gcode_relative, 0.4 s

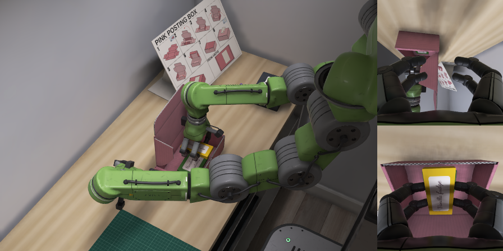R 489 91 96, 0 0 -100, -7 100 0, 45, tips 18 -31 131, 18 30 131, -18 30 131, -18 -30 131. L 568 296 150, 13 -70 -70, 98 18 0, 50, tips 18 33 132, 18 -33 132, -18 -33 132, -18 33 132. Base. Camera 13 943 1287, 34 -58 -74, -86 -51 0

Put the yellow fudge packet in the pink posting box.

T1 G91 G1 X6.6 Y0.3 Z-15.6 A0.0 B0.0 C0.0 S30.2
T2 G91 G1 X0.0 Y0.0 Z0.0 A0.0 B0.0 C0.0 S50.0
